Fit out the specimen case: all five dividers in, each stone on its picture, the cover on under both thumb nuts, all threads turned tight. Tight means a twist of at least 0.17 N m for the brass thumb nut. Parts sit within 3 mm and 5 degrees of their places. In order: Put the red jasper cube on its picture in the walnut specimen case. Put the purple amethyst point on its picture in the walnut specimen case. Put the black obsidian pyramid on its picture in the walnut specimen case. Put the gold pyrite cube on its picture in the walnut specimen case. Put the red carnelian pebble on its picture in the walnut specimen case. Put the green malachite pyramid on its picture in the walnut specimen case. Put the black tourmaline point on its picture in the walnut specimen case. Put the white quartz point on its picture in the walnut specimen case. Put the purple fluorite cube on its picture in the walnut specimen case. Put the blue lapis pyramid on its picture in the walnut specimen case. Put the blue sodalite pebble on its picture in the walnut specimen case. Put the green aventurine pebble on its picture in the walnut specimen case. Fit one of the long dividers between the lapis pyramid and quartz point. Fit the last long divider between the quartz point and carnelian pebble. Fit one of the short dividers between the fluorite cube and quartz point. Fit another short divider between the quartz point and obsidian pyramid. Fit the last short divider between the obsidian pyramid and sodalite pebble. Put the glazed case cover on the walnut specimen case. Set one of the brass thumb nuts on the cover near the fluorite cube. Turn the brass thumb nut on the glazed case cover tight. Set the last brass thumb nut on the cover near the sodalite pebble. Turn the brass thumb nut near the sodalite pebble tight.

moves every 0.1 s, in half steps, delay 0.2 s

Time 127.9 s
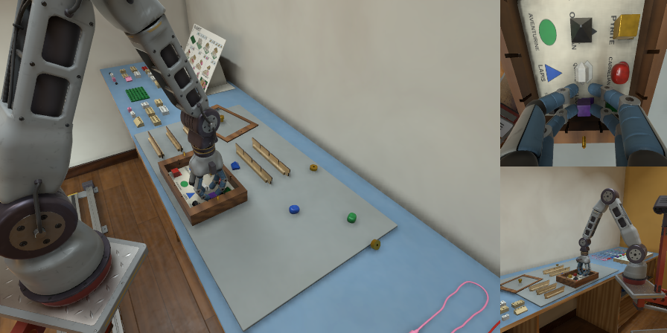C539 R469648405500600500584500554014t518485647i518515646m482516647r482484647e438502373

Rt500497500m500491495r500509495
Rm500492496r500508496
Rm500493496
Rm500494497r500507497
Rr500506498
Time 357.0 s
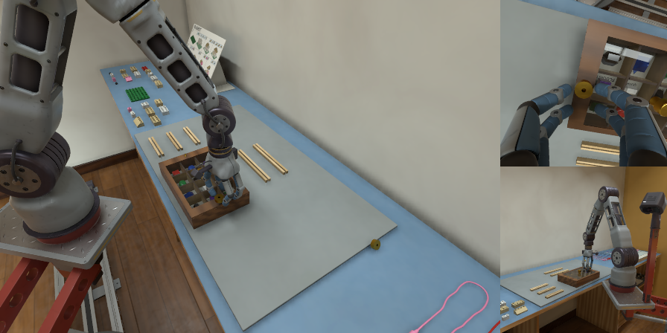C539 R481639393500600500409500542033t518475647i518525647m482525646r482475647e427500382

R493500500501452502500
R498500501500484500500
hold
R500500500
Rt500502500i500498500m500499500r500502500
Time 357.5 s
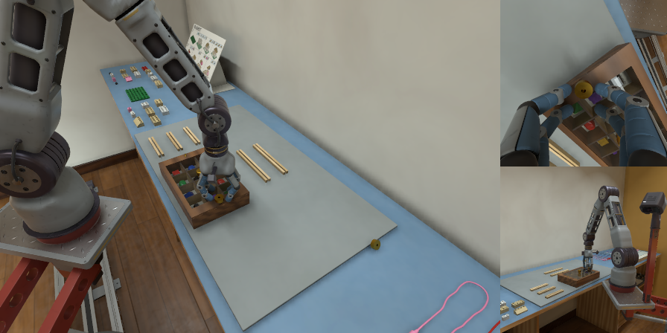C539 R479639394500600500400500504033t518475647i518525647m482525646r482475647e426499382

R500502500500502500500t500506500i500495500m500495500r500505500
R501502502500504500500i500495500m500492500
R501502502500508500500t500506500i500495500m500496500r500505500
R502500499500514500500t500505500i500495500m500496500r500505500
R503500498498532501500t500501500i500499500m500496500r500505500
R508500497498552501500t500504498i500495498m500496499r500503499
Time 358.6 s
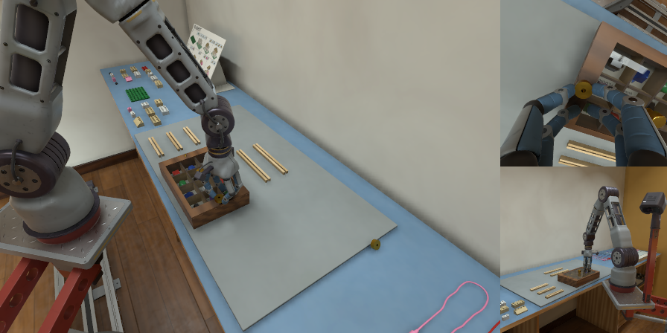C539 R483640392499600500437500577020t518482646i518518646m482507642r482493643e429500381

R504500483499616498500
R501500483498616501500
R497500483498616501500
R493500485500616500500
R490500488500616500500
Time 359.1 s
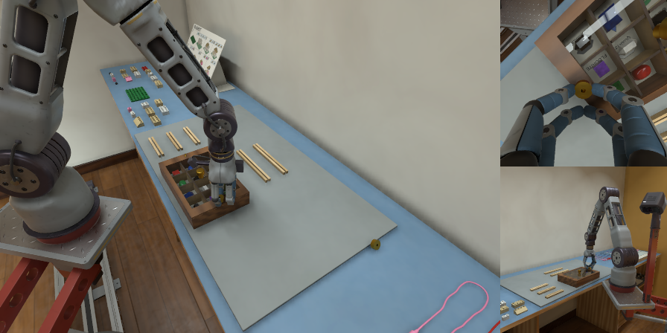C539 R483640388500600500528500596020t518482647i518518646m482506643r482493643e429500379

R486500490498618501500
R485500491497618499500
R483500496499616498500
R483500499500616500500
R483500503500616500500
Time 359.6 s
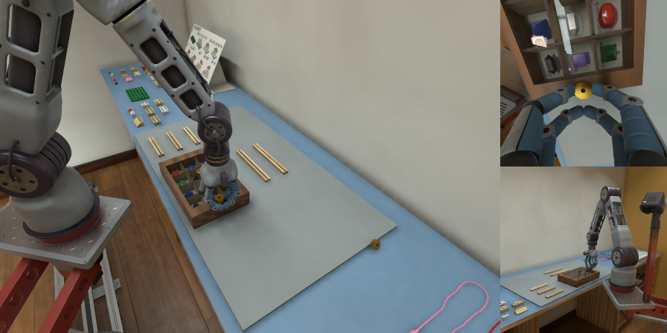C539 R480640385500600500598500520020t518482647i518518646m482506643r482493643e427499378

R485500507498616501500
R488500510498616501500
R489500512500618500500
R491500515499618498500i499486495
R495500518498616501500
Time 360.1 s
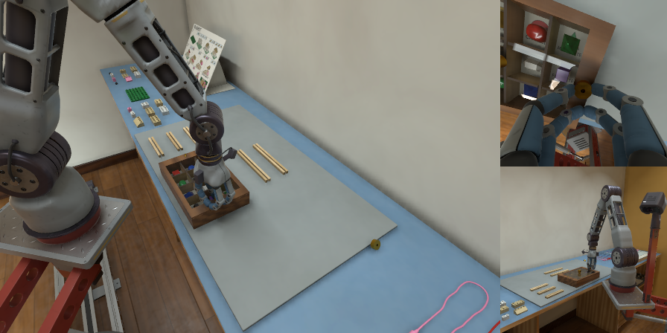C539 R476640386500600500564500423019t518482647i518518646m482506643r482493643e424498379

R499500517498616501500
R503500517500616500500
R506500517499616498500
R510500515498614501500
R512500511498602501500
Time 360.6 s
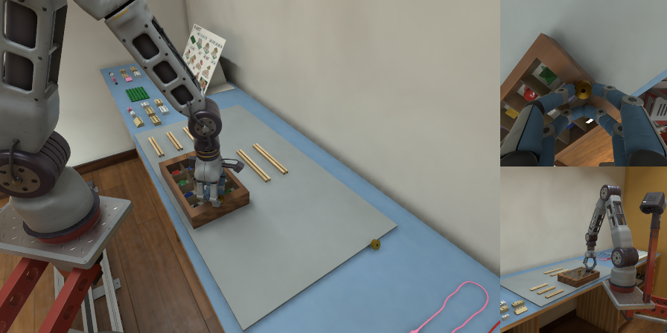C539 R475640391500600500453500412020t518482647i518518646m482506643r482493643e424498381

R510500508500584500500
R505500504500550500500
R503500501500518500500
hold
Ri499486495m500498499r500502499
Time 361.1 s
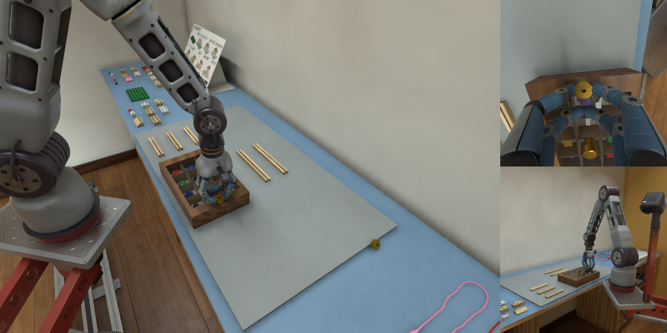C539 R477640393500600500411500455020t518483647i518518646m482506643r482493643e426499382

Rt501508497i499489497
Rt500503499i500496499m500499500r500501500
Rt500499500i500501500m500501500r500499500
hold
Rt500499500m500501500r500499500
Rt500499500i500501500m500501500r500499500
Rt500497500i500503500m500503500r500497500
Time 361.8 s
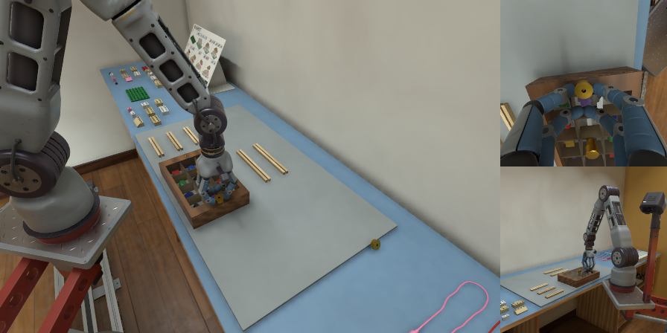C539 R477640393500600500411500455024t518480647i518521647m482508643r482492643e426499382

Rt500494500i500507500m500511502r500490502
Rm500514503r500487503
Ri500503500m500513503r500488503
Ri500499500r500492502
Rm500505501r500495501
Ri500499500
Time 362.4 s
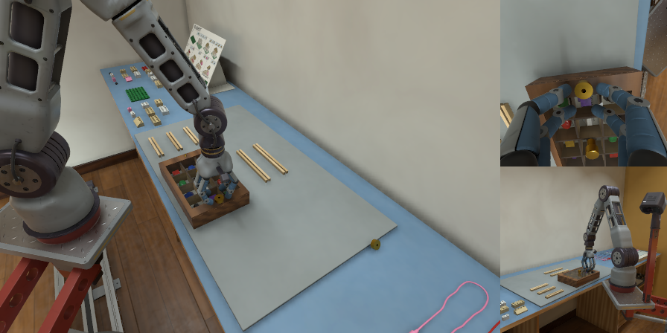C539 R477640393500600500411500455035t518475647i518526647m482522646r482478646e426499382

hold
hold
R496498498500472500500
R491498494500440500500
R489500490500412500500
R490502488502394499500
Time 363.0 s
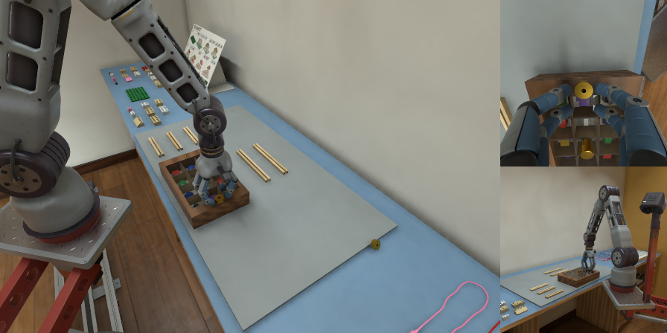C539 R476640392500600500422500437034t518475647i518525647m482525646r482476646e425498381

R492500484502386499500
R496500482500384500500
R501500483500384500500
R504500483501384502500
R508500486500384500500
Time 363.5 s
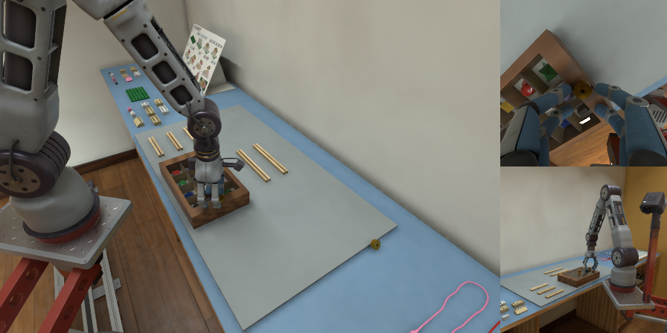C539 R475640388500600500525500403034t518475647i518525647m482525646r482476646e424498380

R510500486502384499500
R514500489502382499500
R516500492500382500500
R516500495500384500500
R518500498501384502500
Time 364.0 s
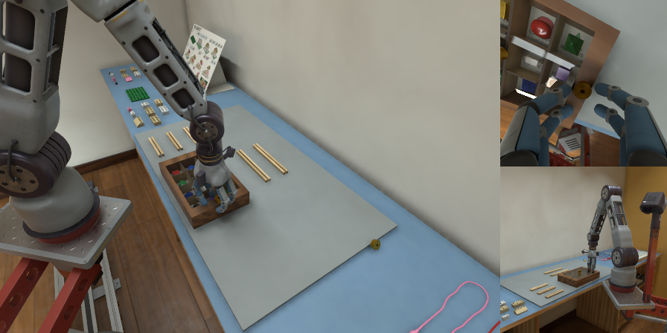C539 R478640385500600500594500467034t518475647i518525647m482525646r482476646e426498378

R518500503501384502500
R516500507502384499500
R514500510502384499500
R513500513500384500500
R510500515500384500500
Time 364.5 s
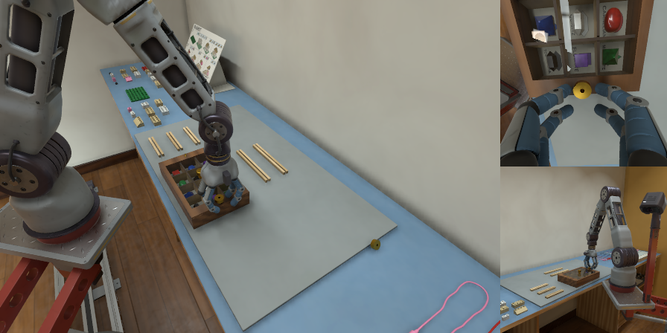C539 R482640386500600500574500568034t518475647i518525647m482525646r482476646e428500378

R505500516502384499500
R502500518502384499500
R499500517500384500500
R493500516500384500500
R491500515501384502500
